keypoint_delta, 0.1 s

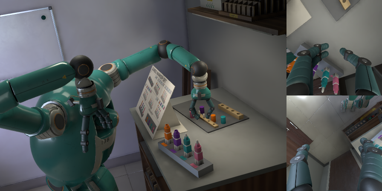R -222 486 920, 0 100 0, 38 0 93, 126, tips 0 -75 146, 12 74 147, -12 74 147. L 184 693 1375, -1 100 0, 94 1 -34, 28, tips 0 23 146, 12 -22 147, -12 -22 146. Base. Camera 832, -5 37 93, 99 14 0

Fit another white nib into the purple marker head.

R500500500500500500500500500 L516511552503500500494499501t500500500i500500500m500500500 B500500500
